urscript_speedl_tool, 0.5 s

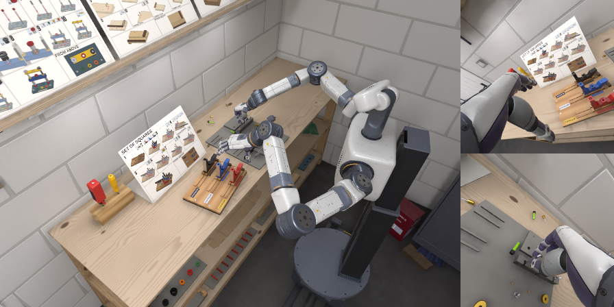R 53 1167 1463, 0 100 0, -80 0 59, 0, tips 15 39 124, 16 55 125, 7 45 63, -10 42 57, -22 42 51. L 14 915 932, -16 99 6, 92 17 -36, 96, tips 15 12 123, 21 -106 124, 4 -106 125, -13 -107 122, -28 -104 102. Base. Camera 1253, 0 70 72, 100 1 0

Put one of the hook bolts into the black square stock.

speedl(in_tool([0.108, -0.017, -0.044, -0.02, 0.00, -0.05]), a=5) # right
rq_move(255) # right
set_thumb([0.000, 0.000, 0.000]) # right
set_index([0.000, 0.000, 0.000]) # right
set_middle([0.000, 0.000, 0.000]) # right
set_ring([0.000, 0.000, 0.000]) # right
set_little([0.000, 0.000, 0.000]) # right
speedl(in_tool([0.000, 0.000, 0.000, 0.00, 0.00, 0.00]), a=5) # left
rq_move(0) # left
set_thumb([0.000, 0.000, 0.000]) # left
set_index([0.000, 0.000, 0.000]) # left
set_middle([0.000, 0.000, 0.000]) # left
set_ring([0.000, 0.000, 0.000]) # left
set_little([0.000, 0.000, 0.000]) # left
set_base([0.000, 0.000, 0.000])
